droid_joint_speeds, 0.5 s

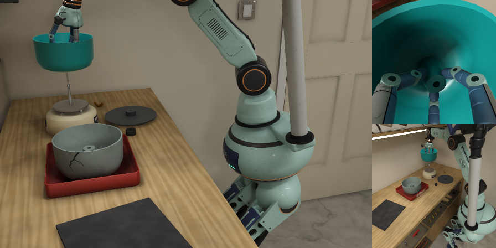R joints 19 24 56 4 75 35, 586 -187 290, 25 -7 -97, 56 -80 21, 30, tips 0 -22 146, 19 11 146, -22 13 146. Torso joints 209. Base. Camera 568 1246 585, -26 -89 -38, -96 28 0

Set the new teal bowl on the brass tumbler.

[-0.03, 0.03, 0.03, -0.03, -0.01, 0.03, 0.89, 0.000, 0.000, 0.000, 0.000, 0.000, 0.000, 0.000, 0.000, 0.000, 0.000, 0.000, 0.000, 0.000]
